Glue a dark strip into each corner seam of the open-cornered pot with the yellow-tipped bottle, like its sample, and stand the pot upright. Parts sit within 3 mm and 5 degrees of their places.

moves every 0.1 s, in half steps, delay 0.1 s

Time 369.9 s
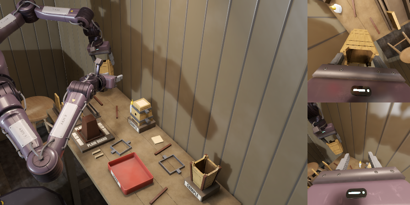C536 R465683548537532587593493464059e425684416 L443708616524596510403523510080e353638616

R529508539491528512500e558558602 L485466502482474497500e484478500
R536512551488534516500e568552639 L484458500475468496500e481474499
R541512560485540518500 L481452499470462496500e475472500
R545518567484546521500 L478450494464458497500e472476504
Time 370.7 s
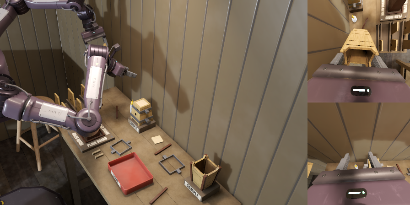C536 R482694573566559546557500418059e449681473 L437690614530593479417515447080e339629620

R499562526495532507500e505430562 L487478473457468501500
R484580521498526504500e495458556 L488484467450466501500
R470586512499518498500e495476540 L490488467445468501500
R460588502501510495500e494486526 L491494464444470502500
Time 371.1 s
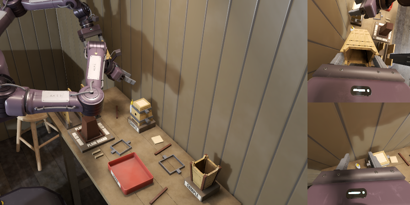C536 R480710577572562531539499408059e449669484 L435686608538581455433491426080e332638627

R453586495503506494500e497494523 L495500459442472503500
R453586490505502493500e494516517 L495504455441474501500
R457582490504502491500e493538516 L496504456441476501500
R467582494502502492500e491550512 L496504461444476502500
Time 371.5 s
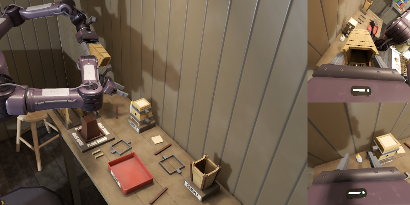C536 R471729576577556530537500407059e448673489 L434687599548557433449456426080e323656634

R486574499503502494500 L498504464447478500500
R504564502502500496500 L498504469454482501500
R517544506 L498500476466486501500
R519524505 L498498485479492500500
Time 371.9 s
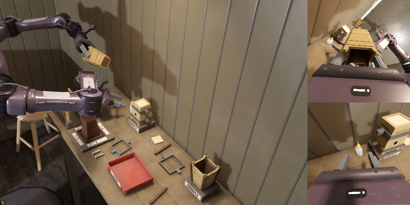C536 R471743578579553530536500407059e447676490 L434688593558533425460432439080e314671635

R510508501 L498500492490496499500
R502500499
hold
hold
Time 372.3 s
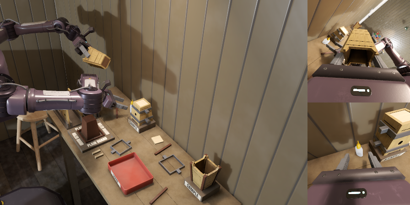C536 R472745578579553531536500407059e447676490 L433688592559529425461429441080e313673635

hold
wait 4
R498496497 L501498493
R497496495 L502498492
hold
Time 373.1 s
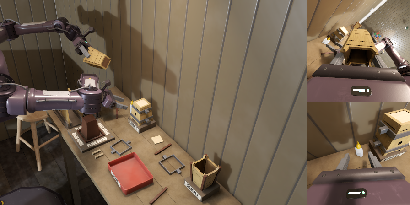C536 R472744578579553531536500407059e447675490 L434688592559529425461429441080e313673635

hold
R499500498
R508506502
R519514505
R529522506
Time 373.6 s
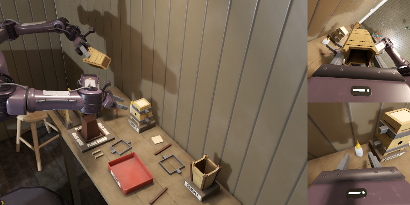C536 R474746579579553531536500407059e447675491 L434688592559529425461429441080e314673635

R533526509499500498494
R531524510
R528522509502500499500
R525520507
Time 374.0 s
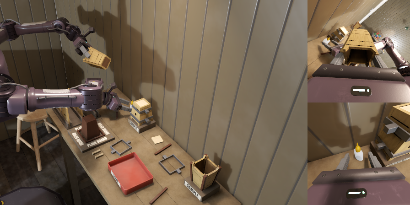C536 R481752581579553530536499407056e446674494 L434688592559529425461429441080e314673635

R519516505501500502494
R510508501
R503502498500500500494
hold
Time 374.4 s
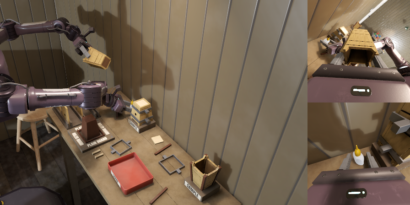C536 R485755583579553530536500407041e445674495 L434688592559529425461429441080e313673635

R498498497500500500494
hold
R498498497500500500494
hold
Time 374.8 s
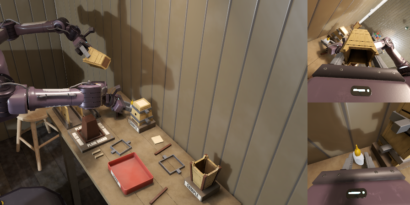C536 R484755583579553530536500407029e445674495 L434688592559529425461429441080e313673635

R499498498502500499494
hold
R499498498500500500500
hold
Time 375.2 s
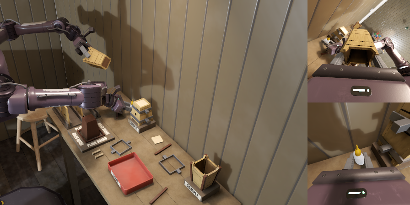C536 R484755583579553530536500407028e445674495 L434688592559529425461429441080e313673635

hold
R494480494
R488462491501500502500
R478442482507504508500
R470428471515510514500
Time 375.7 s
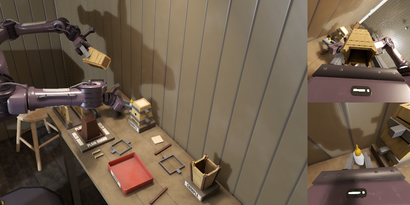C536 R483751582579553530536500407028e446673493 L434688592559529425461429441080e313673635

R465422458526516525500e516496440
R459424448534520536500e512502429
R456424442539522540500e509502423
R455424441540524542500e505496428
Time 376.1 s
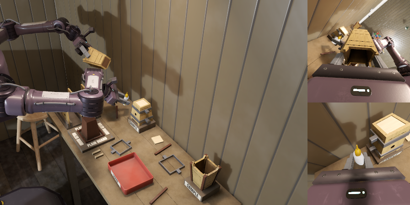C536 R476735574572561533524523406028e449672479 L434688592559529425461429441080e313673635

R454422443540524542500e503484429
R453422446540524542500e499462429
R454422452541524543500e497440426
R455424461539524544500e489440428 Le509504500
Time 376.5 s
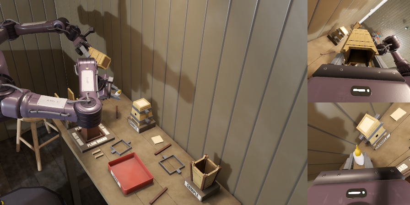C536 R465716561556571544492557418028e450664458 L434688592559529425461429441080e314674635

R456424472540524546500e486458435
R460426482540524546500
R464432493540524546500
R470430503540524546500
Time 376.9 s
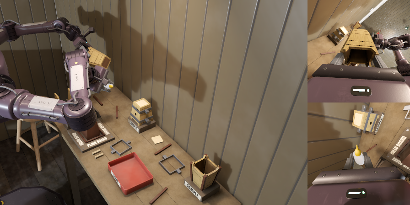C536 R456700555541572556456569443028e446659444 L434688591559529425461429441080e314674635

R472434516540524546500
R475436526540524546500
R479440535538524547500
R481442543538522547500
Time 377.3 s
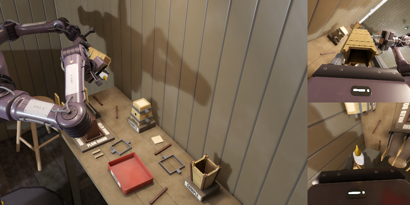C536 R451687558529566569428563471028e445659440 L434688591559529425461429441080e314674635

R483442551538522547500
R488442555537524545500
R489442557537524545500
R488444555540522546500
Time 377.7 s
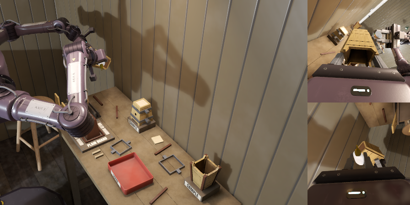C536 R448673571521552583405532504028e447661445 L434688591559530425461429441080e314674635

R489444553539522544500
R491450549534522540500
R496472549526516534500
R499496547520512523500
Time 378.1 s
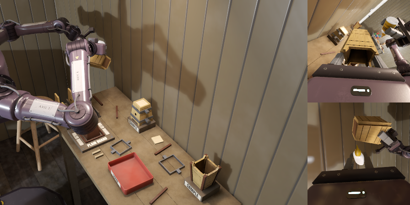C536 R446662583521534592403496524028e449665453 L434688591559530425461429441080e314674635

R501514538511506512500
R504522528505502504500
R502514512
R498504501
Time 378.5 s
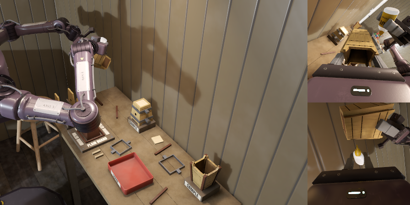C536 R447665591522530593405486527028e450668457 L434688592559529425461429441080e314674635

hold
hold
hold
hold
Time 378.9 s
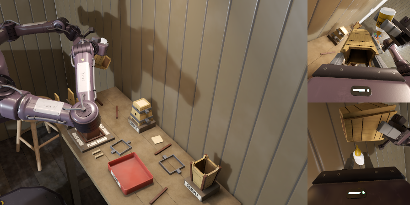C536 R447666591522530593405486527028e450669457 L434688592559529425461429441080e314674635

hold
hold
R501496502506500499500
R506494506514502497500
R512492509522502494500
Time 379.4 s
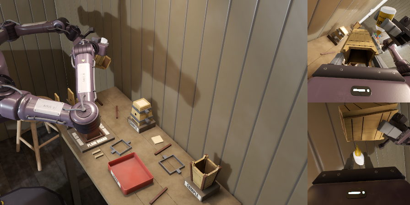C536 R448665592523525594405486527028e449671456 L434688592559529425461429441080e314674635

R518488511527502491500e492528486
R518488511529504490500
R517490509528504493500
R510496506522502494500
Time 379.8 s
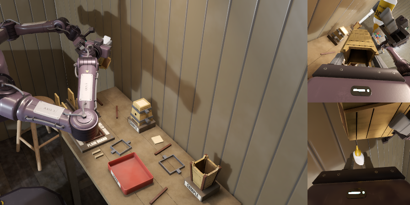C536 R452663595526504597404486526028e448677454 L434688592559530425461429441080e314673635

R504500502516502496500
R497508495
R491510492
R485506497
